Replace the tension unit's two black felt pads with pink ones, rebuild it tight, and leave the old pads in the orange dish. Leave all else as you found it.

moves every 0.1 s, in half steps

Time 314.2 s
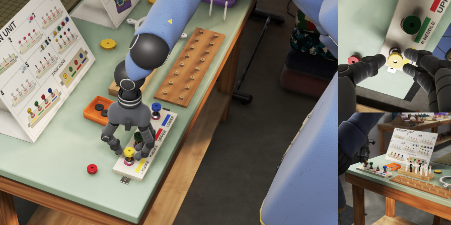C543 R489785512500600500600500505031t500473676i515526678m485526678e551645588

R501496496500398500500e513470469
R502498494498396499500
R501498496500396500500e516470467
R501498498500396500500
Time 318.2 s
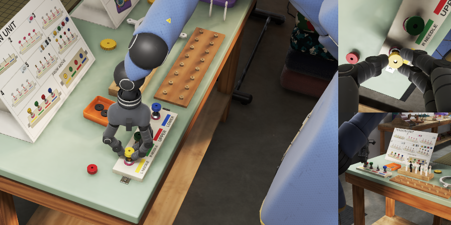C543 R489785512500600499600500503016t500479677i515518678m485516678e549648591

R502500501502602501500
R503498499503602499500
R503498499501602498500e486534522
R504498499500602500500
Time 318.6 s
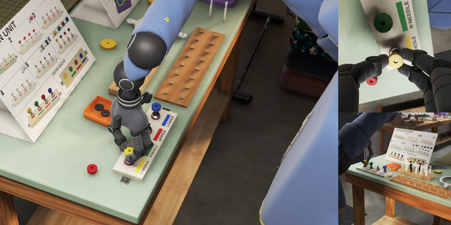C543 R489785512500600500569500427015t500480677i515518678m485517678e547655596

R504498499500602500500
R504498499500602500500e486534521
R503498499501600498500
R503498497501598498500e489526513
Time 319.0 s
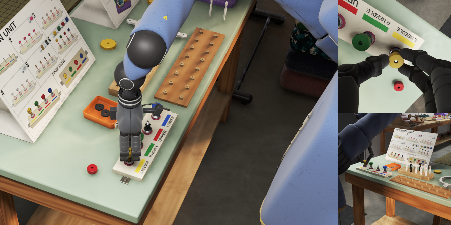C543 R490785513500600500501500400015t500480677i515518678m485517678e544662601

R503498497500582500500e498510506
R503498497500562500500
R503498497500554500500e496512505
R503498497500552500500
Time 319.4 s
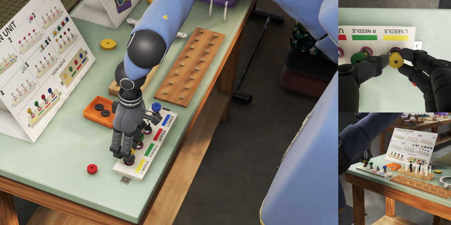C543 R490785513500600500455500411015t500480677i515518678m485517678e543664602

R503498497500552500500
R501498496500552500500
R501498496500552500500
R501498496500552500500e496510501
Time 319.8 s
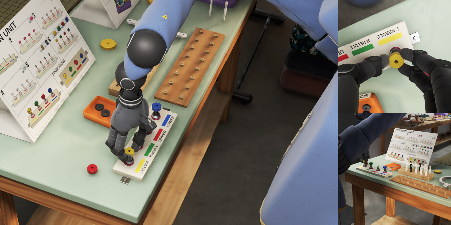C543 R490785513500600499425499434015t500480677i515518678m485517678e542668604

R501498496500552500500e500494494
R501498496500552500500
R501498496500552500500
R501498496500548500500e494516504
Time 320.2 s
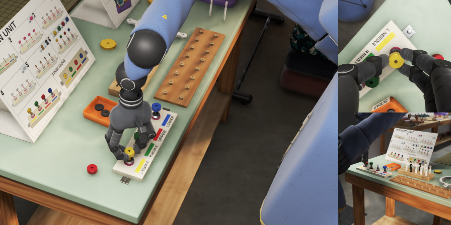C543 R490785512500600500406500467015t500480677i515518678m485517678e542669604

R501498496500532500500
hold
hold
hold
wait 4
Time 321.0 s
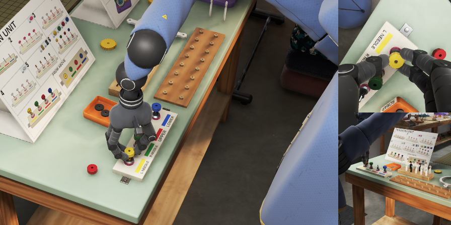C543 R490785512500600499403500475016t500480677i515518678m485518678e542669604

Rt500507497i500495498m500494498
Rt500502499i500499499m500498499
Rt500499500i500501500m500501500
Rt500498500i500502500m500502500
Rt500497500i500504500m500503500
Rt500496500i500505500m500505500
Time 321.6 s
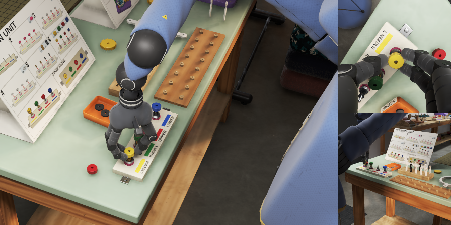C543 R490785512500600499403500475022t500477677i515521678m485521678e542669604

Rt500492500i500510500m500510500
Rt500494500i500507500m500508500
Ri500504500m500505500
Rm500501500
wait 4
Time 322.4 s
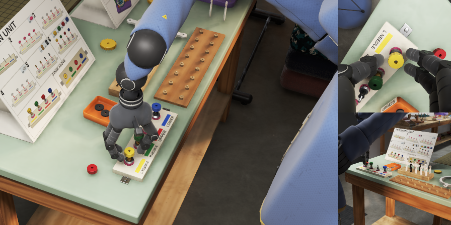C543 R490785512500600499403500476036t500470677i515528678m485529678e542669604

R501492498
R501470498
R501450498500490500500e522454491
R497456497500456500500e526442482
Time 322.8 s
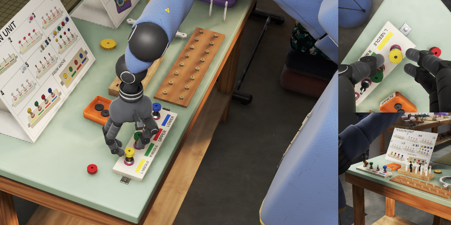C543 R490779512500600499405499469036t500470677i515528678m485529678e544665603

R496470494500422500500e520452480
R489482494500406500500e512466479
R485484495500402500500e511468476
R483488494500404500500e508468473
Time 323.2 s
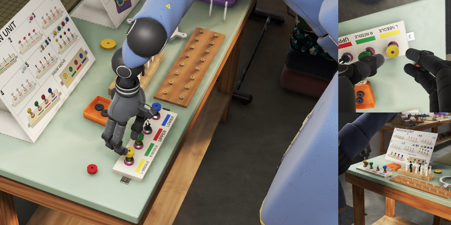C543 R488775512500600499445500416036t500470677i515528678m485529678e548655598

R484490492500402500500e508470471
R482492491501402503500e507470469
R482494491501404503500e507472469
R481494493500404500500e506472466
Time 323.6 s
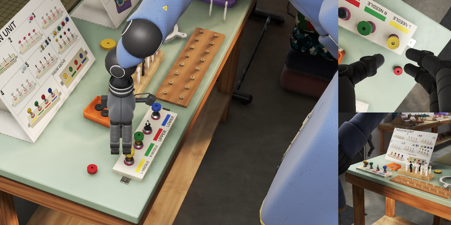C543 R484774510500600500514500401036t500470677i515528678m485529678e549648591

R482496491500400500500e506472464
R479496493500400500500e507472462
R479496493500398500500e508472460
R480498491499400502500e508474460
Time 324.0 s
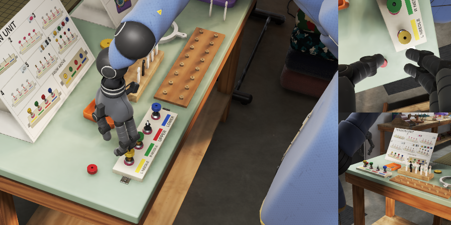C543 R479774509500600500577500437036t500470677i515528678m485529678e551642583

R479498493499398502500e508474458
R481500493499400502500e508476454
R481502493500398500500e506478453
R482504491500398500500e505480451
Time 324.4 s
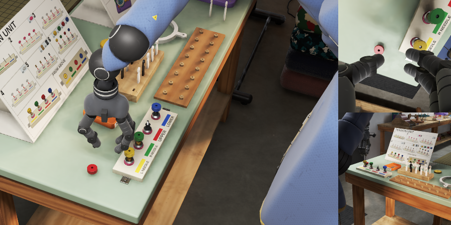C543 R476774508500600500600500496036t500470677i515528678m485529678e553636572

R479506493499396502500e505480449
R481506493499396502500e506482447
R483506494499402502500e505486451
R487508495500410500500e498496465
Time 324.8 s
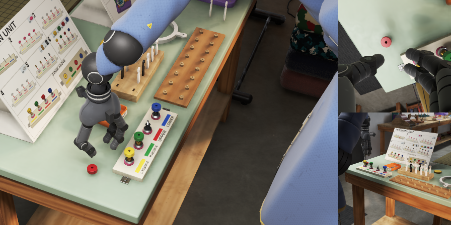C543 R471776507500600500570500572036t500470677i515528678m485529678e555631560

R487508495500414500500e489508490
R489510494497414501500e481520506
R489512496497416501500e481522510
R491512497500416500500e480522508
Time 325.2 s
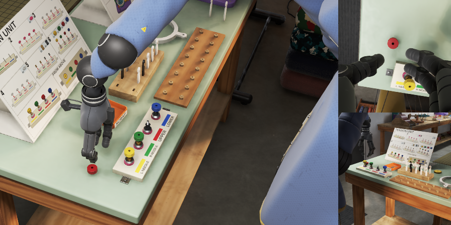C543 R468779506500600500515500599036t500470677i515528678m485529678e552634559

R491512495500414500500e483518500
R489518494500428500500e480522503
R487528495499458502500e469536515
R489530496499482502500e468540518
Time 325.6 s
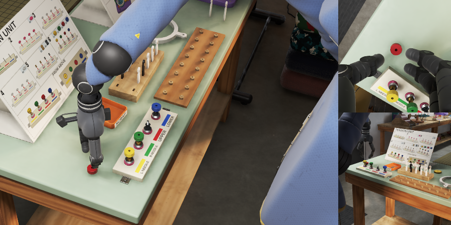C543 R465784505500600500472501596036t500470677i515528678m485529678e548638560

R494516498e481526512
R501502498502500501500e492510504
hold
hold
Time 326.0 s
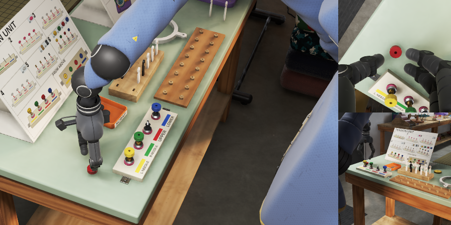C543 R465785505500600500471500596036t500470677i515528678m485529678e546641562

hold
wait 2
R501522498e479532524
R503548499e465554534
R502558501e459562536
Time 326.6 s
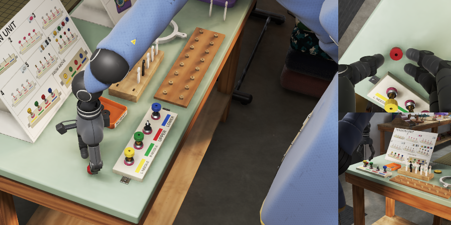C543 R465790505500600500471500596036t500470677i515528678m485529678e542647565

R500546500e468554531
R503524499e480534520
hold
hold
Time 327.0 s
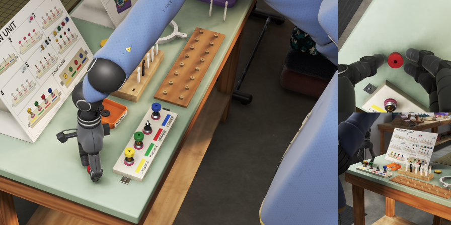C543 R465797505500600500471500596036t500470677i515528678m485529678e538654569

hold
Rt500505500i500496500m500495500
Ri500495500m500494500
Rt500505500i500495500m500494500
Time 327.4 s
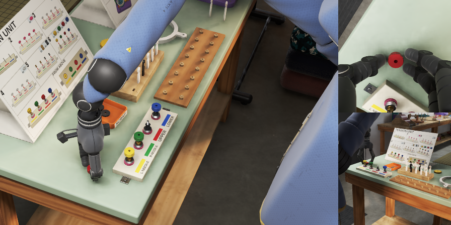C543 R465797505500600500471500596030t500474677i515526678m485525678e538654569

Rt500505500i500495500m500494500
Rt500505500i500495500m500494500
Rt500505500i500495500m500494500
Rt500505500i500495500m500494500
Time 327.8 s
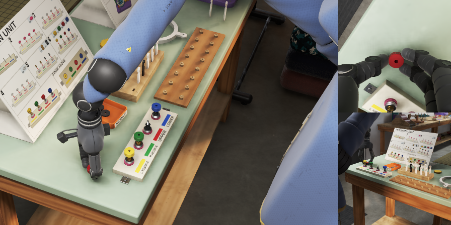C543 R465797505500600500471500596019t500478677i515521678m485519679e538654569

Rt500501500i500499500m500498500
Rt500505498i500497499m500496498
Rt500508497i500494498m500494497
Rt500511496i500493497m500492497
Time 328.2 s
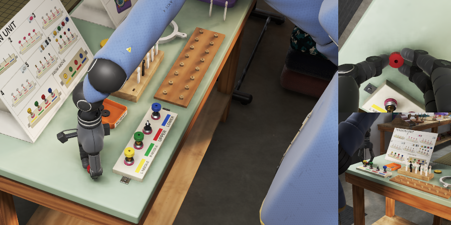C543 R465797505500600500471500596016t500480677i515519678m485517678e538654569

Rt500510496i500493497
Rt500510496i500492497m500492497
hold
hold
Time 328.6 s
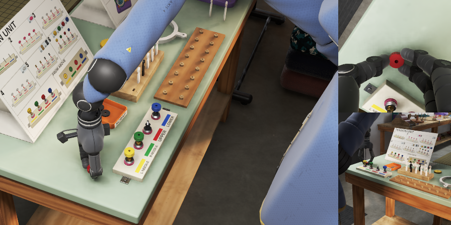C543 R465797505500600500471500596015t500481676i515519678m485517678e538654569

R501480498
R500462500
R502446501
R503442499
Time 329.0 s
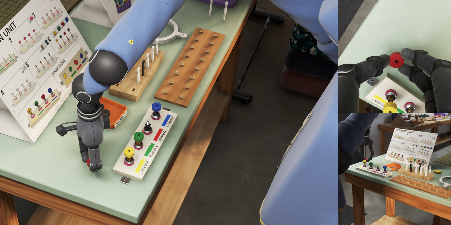C543 R465789505500600500471500596015t500481676i515519678m485517678e541650569

R501436498
R504436501
R514432514500492500500
R529430527500484500500
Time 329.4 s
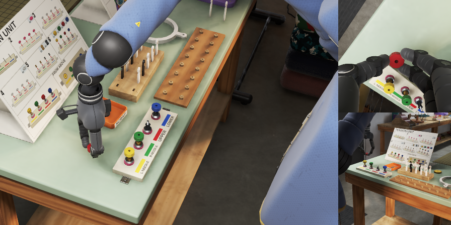C543 R467775507499600500468500595015t500481676i515519678m485517678e547642570

R548442545500480500500
R565458563499478497500
R574476573499476497500
R575486576501476498500e563466561
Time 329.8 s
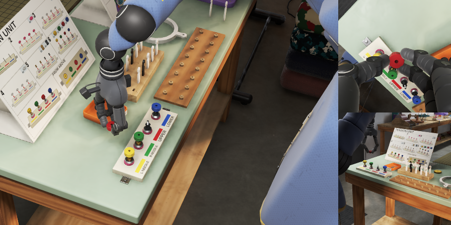C543 R480768521499600500452500588015t500481676i515519678m485517678e560632582

R576492574501478498500e563470556
R574496573501478498500e562474558
R571498570500478500500
R566500564501480498500
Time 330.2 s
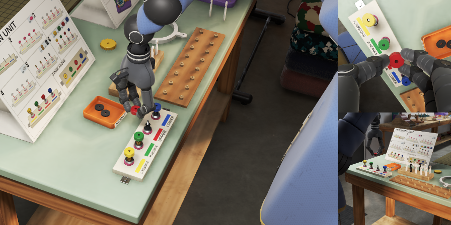C543 R495767537499600499439500579015t500481676i515519678m485517678e574626594

R552498550501484498500
R535498534501488498500
R518498515
R506498502
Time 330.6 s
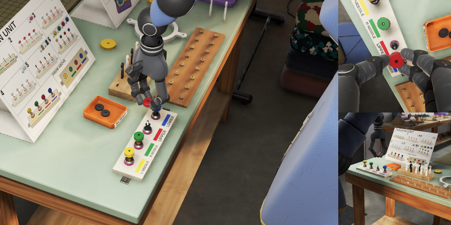C543 R502767543500600499433500574015t500481676i515519678m485517678e581624601

hold
hold
hold
R501514496
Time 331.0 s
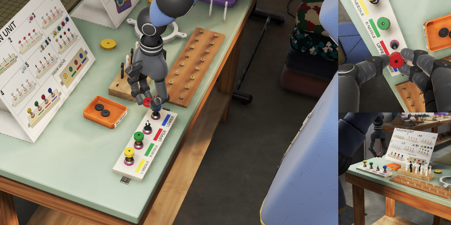C543 R502767543500600500433500575015t500481676i515519678m485517678e581624601

R502532494
R502546494e470520500
R502550494
R502542494
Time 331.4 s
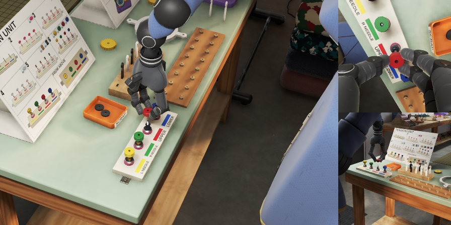C543 R502777543500600500433500575015t500481676i515519678m485517678e576628601

R501530496
R503516497
hold
hold
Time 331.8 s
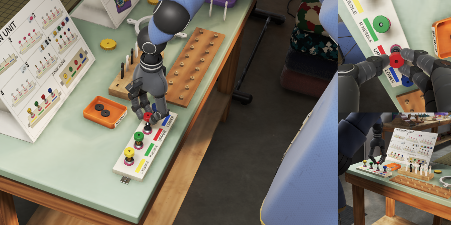C543 R502781542500600500433500575015t500481676i515519678m485517678e573630601

hold
R499500497
R499502497
R501506498
R501508498
